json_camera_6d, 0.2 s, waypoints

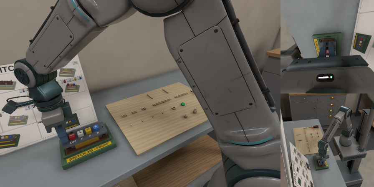R -242 140 475, 6 88 47, -48 -39 79, 8. Camera 1270, -4 -87 -49
{"arm": {"position": [-0.242, 0.140, 0.475], "rotation": [-0.876, 0.274, -0.397, -0.479, -0.392, 0.786], "gripper": 0.008}}

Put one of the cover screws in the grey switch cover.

{"arm": {"position": [-0.242, 0.141, 0.475], "rotation": [-0.876, 0.275, -0.396, -0.478, -0.392, 0.786], "gripper": 0.023}}
